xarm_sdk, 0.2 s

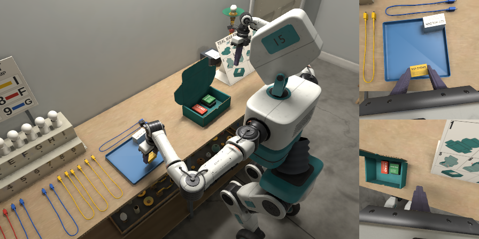R 473 -268 963, 1 18 -98, -1 -98 -18, 0. L 425 474 809, 28 1 -96, 5 -100 0, 54. Base. Camera -308 919 1858, 54 -48 -69, -71 -71 -6
right.set_servo_cartesian([473.3, -267.8, 962.8, -169.8, -0.3, -0.4])
right.set_gripper_position(0)
left.set_servo_cartesian([424.6, 473.7, 809.0, 179.8, -16.3, 3.2])
left.set_gripper_position(359)
base.move(0.0, 0.0, 0.0)

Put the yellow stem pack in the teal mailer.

right.set_servo_cartesian([473.4, -267.8, 962.6, -169.8, -0.3, -0.4])
right.set_gripper_position(1)
left.set_servo_cartesian([425.6, 440.9, 844.0, 179.9, -16.0, 3.2])
left.set_gripper_position(286)
base.move(0.0, -0.1, 0.0)
